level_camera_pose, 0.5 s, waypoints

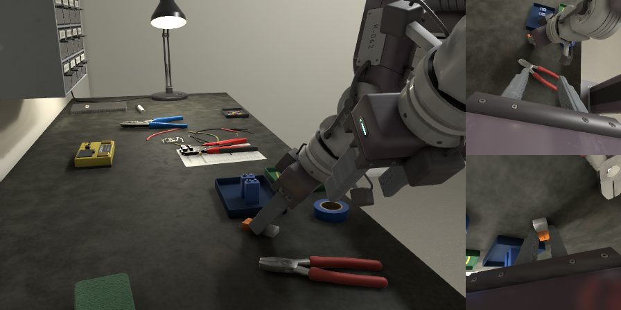R 48 325 645, -52 79 33, -54 0 -84, 21. L 142 176 435, -14 71 69, 98 0 20, 54. Camera 344, 0 31 95, 100 1 0
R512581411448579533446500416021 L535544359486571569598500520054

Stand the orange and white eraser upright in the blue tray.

R512571413453583529444497418000
